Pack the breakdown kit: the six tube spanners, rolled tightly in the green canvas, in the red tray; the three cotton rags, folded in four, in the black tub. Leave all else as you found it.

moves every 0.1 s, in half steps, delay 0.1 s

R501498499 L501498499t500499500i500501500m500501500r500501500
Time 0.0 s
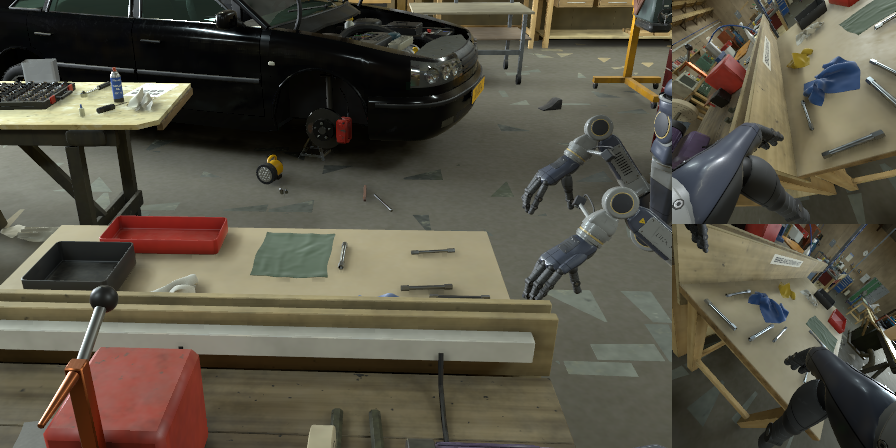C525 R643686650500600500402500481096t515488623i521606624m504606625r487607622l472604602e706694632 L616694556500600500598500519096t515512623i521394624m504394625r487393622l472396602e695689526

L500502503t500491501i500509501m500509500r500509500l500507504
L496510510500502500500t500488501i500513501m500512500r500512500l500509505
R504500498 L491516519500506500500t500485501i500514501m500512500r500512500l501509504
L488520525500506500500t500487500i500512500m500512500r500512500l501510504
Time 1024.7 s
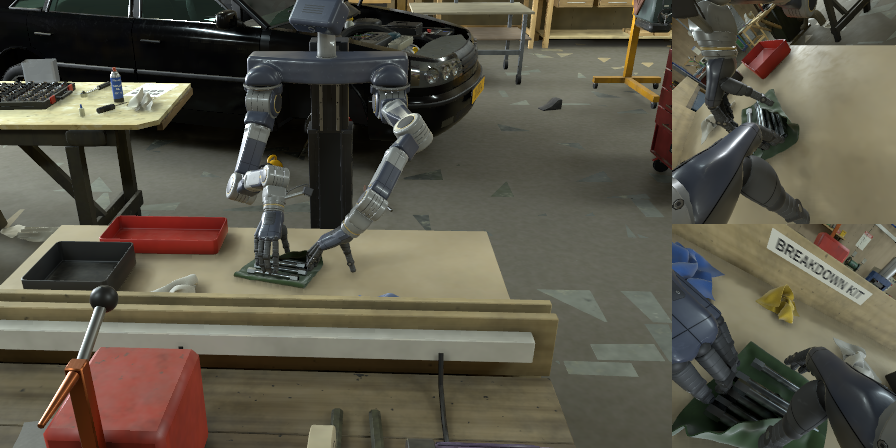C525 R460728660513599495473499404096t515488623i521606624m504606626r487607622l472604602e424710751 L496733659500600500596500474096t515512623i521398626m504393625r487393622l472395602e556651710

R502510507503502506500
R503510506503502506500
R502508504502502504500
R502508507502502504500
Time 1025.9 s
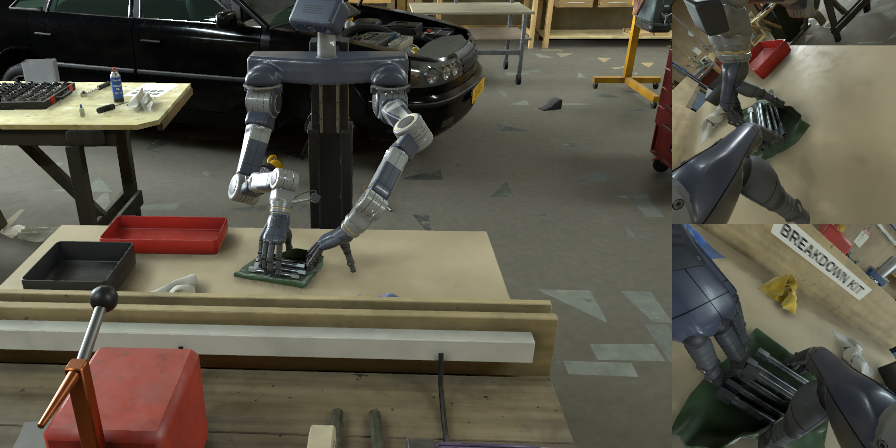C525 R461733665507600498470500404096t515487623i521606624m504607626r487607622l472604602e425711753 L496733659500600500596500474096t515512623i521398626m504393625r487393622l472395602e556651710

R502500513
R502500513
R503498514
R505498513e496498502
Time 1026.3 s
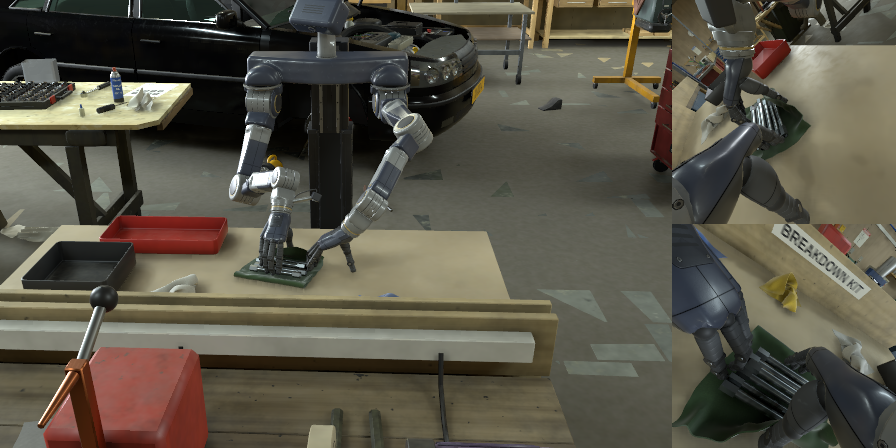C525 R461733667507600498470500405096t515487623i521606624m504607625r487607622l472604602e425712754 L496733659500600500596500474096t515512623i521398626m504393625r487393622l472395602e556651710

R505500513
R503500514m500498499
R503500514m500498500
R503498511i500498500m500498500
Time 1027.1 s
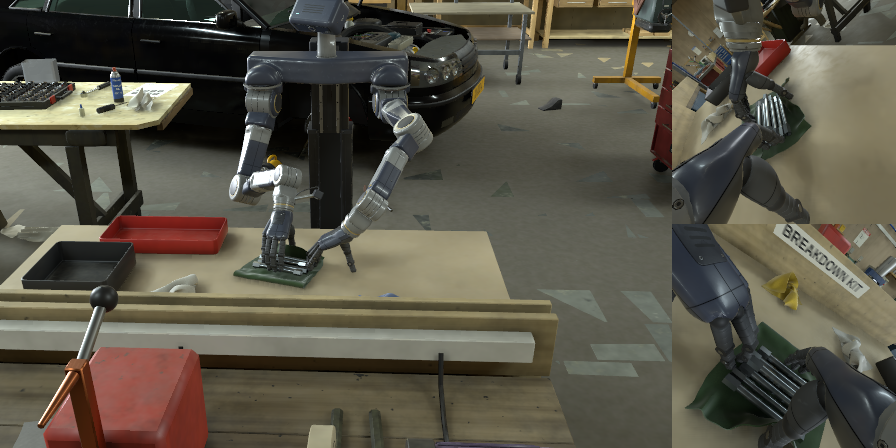C525 R463733670507600498470500405096t515488623i521605624m504606625r487607622l472604602e425713756 L496733659500600500596500474096t515512623i521398626m504393625r488394622l472395602e556651710

Ri500496502m500501500
hold
Ri500500499 Lr500498500
Ri500501499
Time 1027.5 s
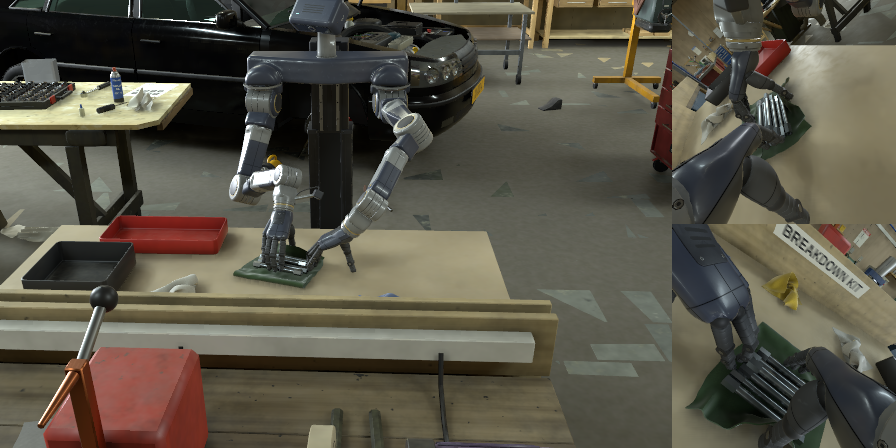C525 R463733670507600498470500404096t515488623i521602625m504607625r487607622l472604602e425713756 L496733659500600500596500474096t515512623i521398626m504393625r488393621l472395602e556651710

Ri500502499
Ri500502500
Ri500502500
hold
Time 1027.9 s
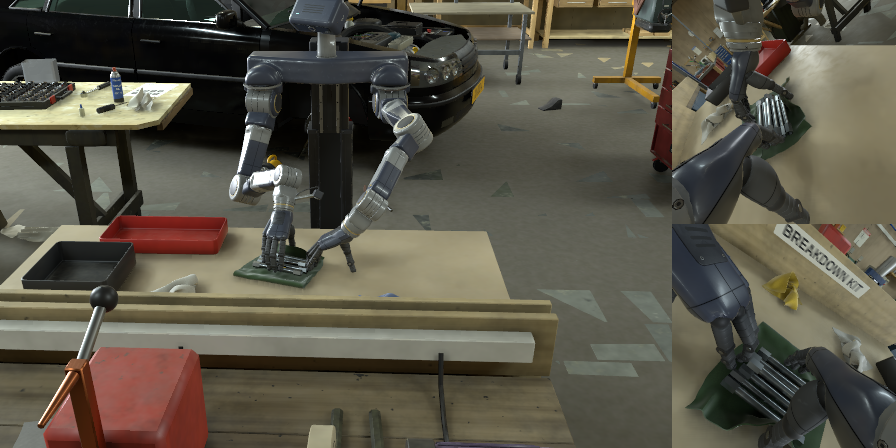C525 R463733670507600498470500404096t515488623i521605624m504607625r487607622l472604602e425713756 L496733659500600500596500474096t515512623i521398626m504393625r488392622l472395602e556651710

hold
hold
Lr500500499
hold
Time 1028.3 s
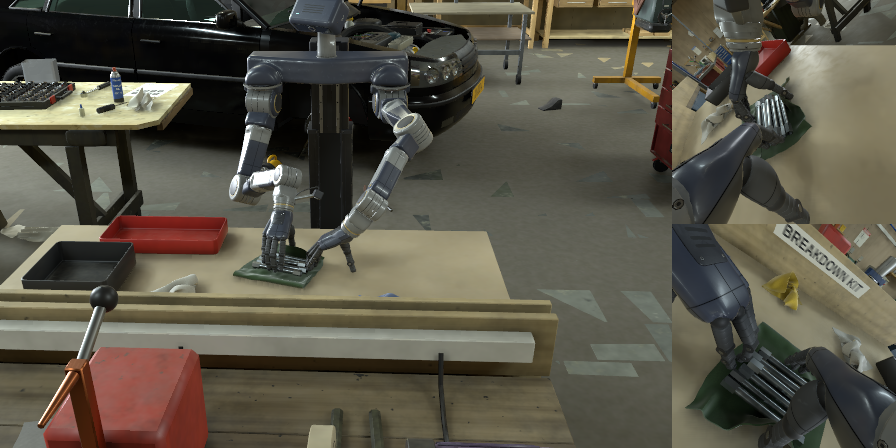C525 R463733670507600498470500404096t515488623i521606624m504607625r487607622l472604602e425713756 L496733659500600500596500474096t515512623i521398626m504393625r488392622l472395602e556651710

hold
Lr500500501
hold
hold
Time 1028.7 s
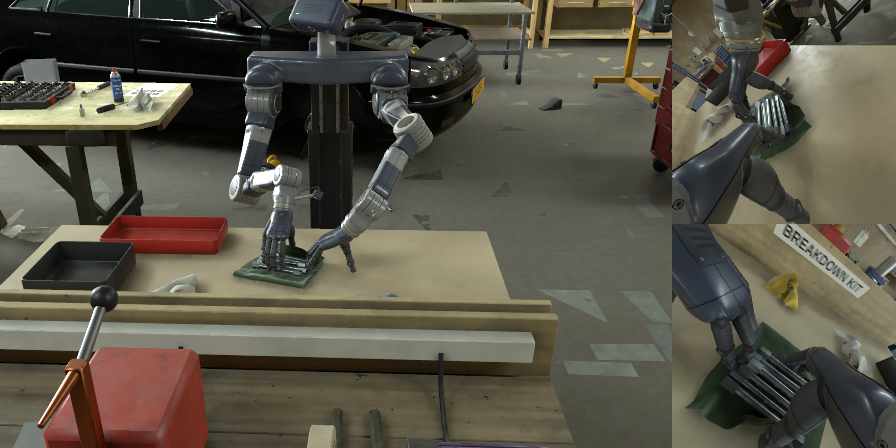C525 R463733670507600498470500404096t515488623i521606624m504607625r487607622l472604602e425713756 L496733659500600500596500474096t515512623i521398626m504393625r488393622l472395602e556651710

hold
hold
Ri500499500 Lr500500499
hold
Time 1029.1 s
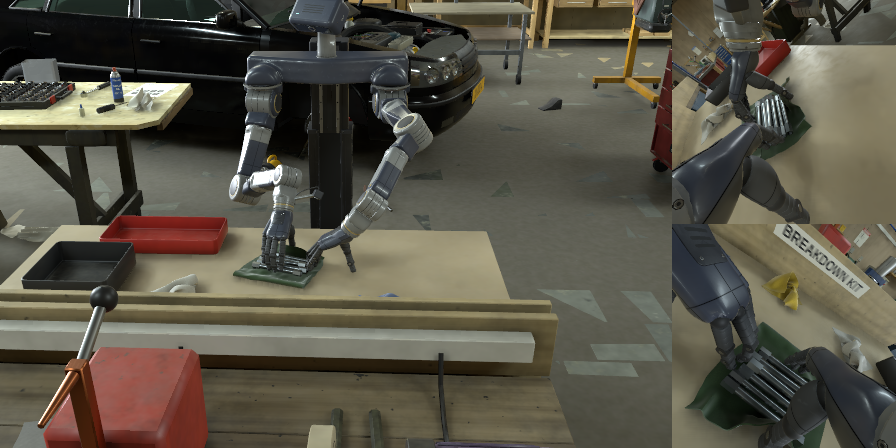C525 R463733670507600498470500404096t515488623i521606624m504607625r487607622l472604602e425713756 L496733659500600500596500474096t515512623i521398626m504393625r488393622l472395602e556651710

hold
Ri500498501
Ri500497501 Lr500499500
Ri500498501
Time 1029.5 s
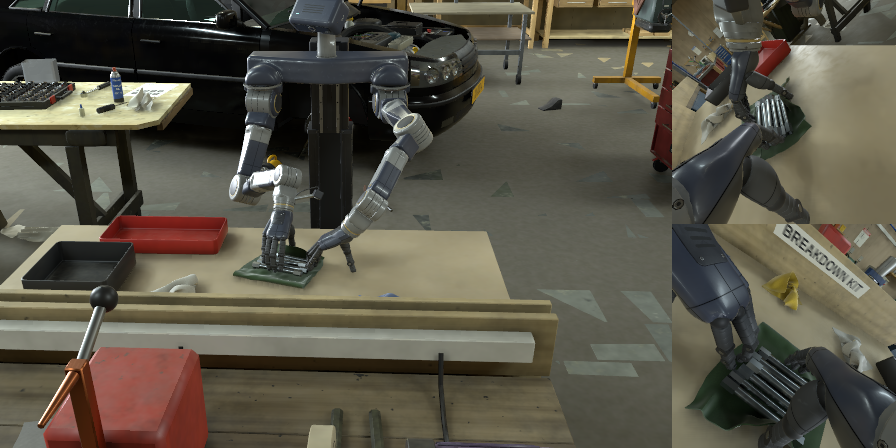C525 R463733670507600498470500404096t515488623i521606624m504607625r487607622l472604602e425713756 L496733659500600500596500474096t515512623i521398626m504393625r488394621l472395602e556651710

Ri500499500
hold
hold
Ri500502499
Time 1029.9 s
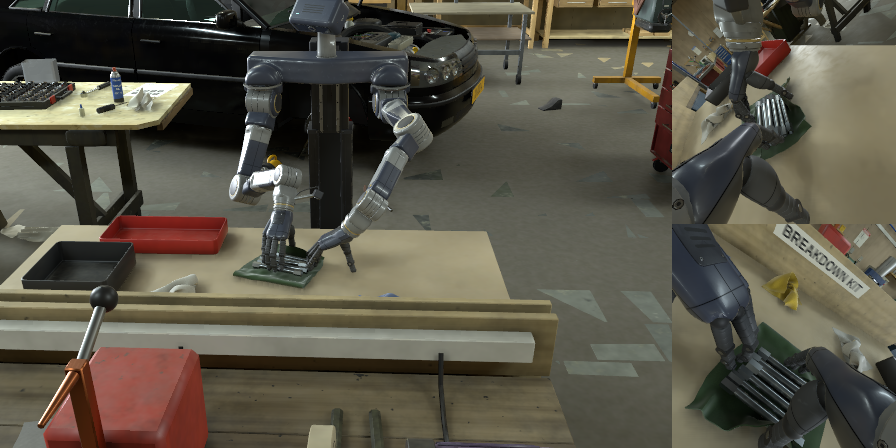C525 R463732670507600498470500404096t515488623i521602625m504607625r487607622l472604602e425713756 L496733659500600500596500474096t515512623i521398626m504393625r488394622l472395602e556651710

Ri500504499
Lm500500501
Ri500505498
Ri500502499
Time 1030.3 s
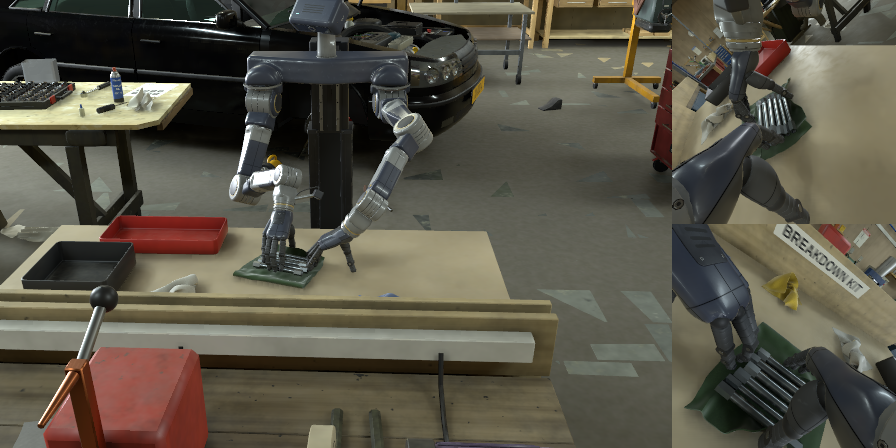C525 R463733670507600498470500404096t515488623i521604625m504607625r487607622l472604602e425713756 L496733659500600500596500474096t515512623i521398625m504393625r488394622l472395602e556651710

Lr500498500
hold
hold
Ri500504498
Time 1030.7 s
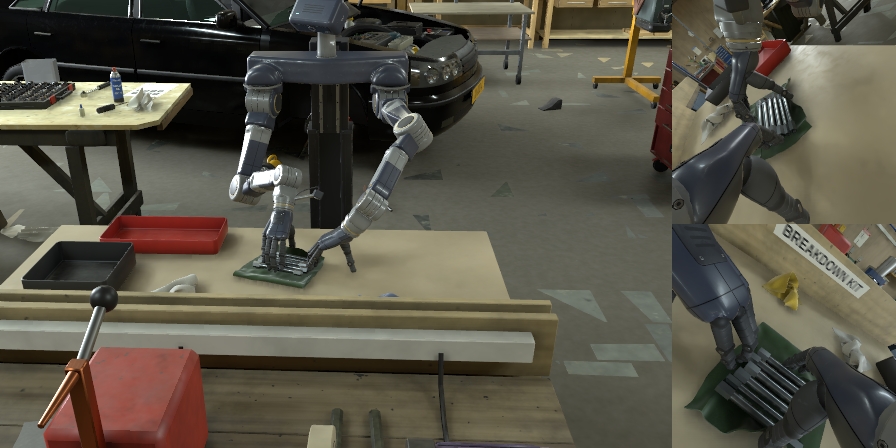C525 R463733670507600498470500404096t515488623i521603625m504607625r487607622l472604602e425713756 L496733659500600500596500474096t515512623i521398625m504393626r488393622l472395602e556651710

Lr499499500
Ri501505498 Lt500498501i500499500m500503500r499502500l500502501
Ri501506498 L507496501t500490502i500508500m500511500r500511500l501508504
Ri501504498 L518492498t500488501i500509500m500512500r500512500l501508504
Ri500502499 L525484499503498500500t500487500i500510499m500511499r500511499
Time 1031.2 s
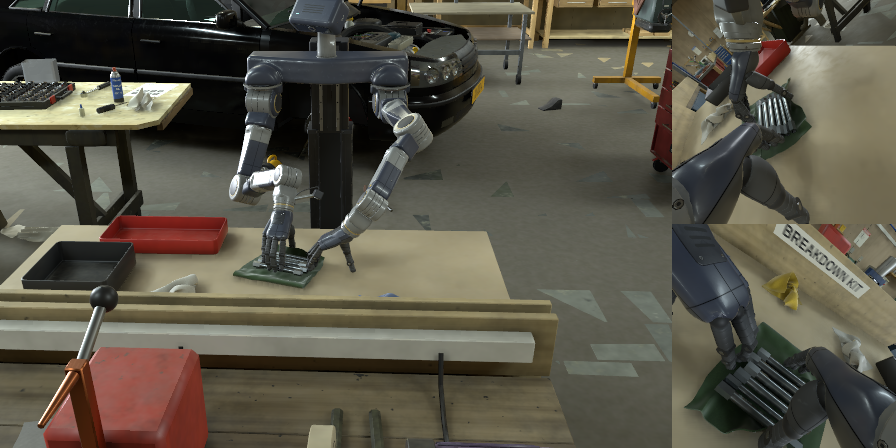C525 R463733670507600498470500404096t515488623i521606624m504607625r487607622l472604602e425713756 L497733659500600500596500473089t515507624i521404626m504401626r487400622l472400605e557651710

L527474503507492498500t500492500i500509500m500511500r500511500l500505503
Ri500499501 L518466513510484498500i500511500m500512500r500511500l500509503
L508462521513476498500t500496498i500512500m500512500r500512500l500509503
L501460525513474498500t500491500i500509500m500510500r500511500l500513501
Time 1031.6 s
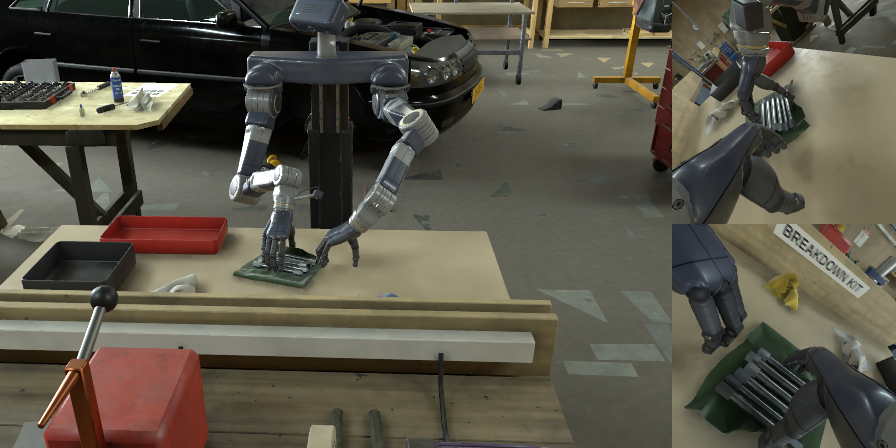C525 R463733670507600498470500404096t515488623i521606624m504607625r487607622l472604602e425713756 L502727660500600505598501482065t515496625i521417626m504415626r487414622l473412609e563645711

L497460524513474498500t500489500m500505500r500505500
L496466519513474501500t500498500i500502500m500501500r500503500
L496474513510472507500t501489499i500507499m500504499
L498480509507472510500t500496500i500500499m500501500e525480512
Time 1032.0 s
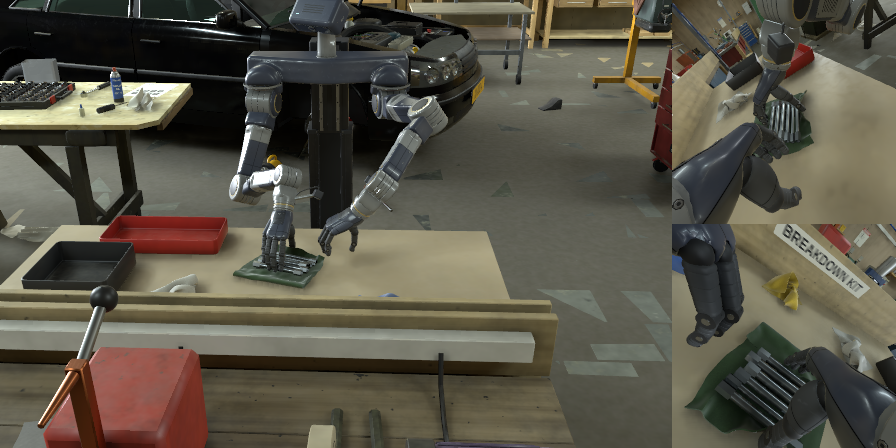C525 R463733671507600498470500404096t515487623i521605624m504607625r487607622l472604602e425713756 L501720665498599515600501502049t515487625i521424626m504422625r487422622l473422609e569638713

L497484506506472508500t500498500i500499500e525486512
L497486506506470508500t500501500e523488510
L496484504506470511500
L496484504506470511500
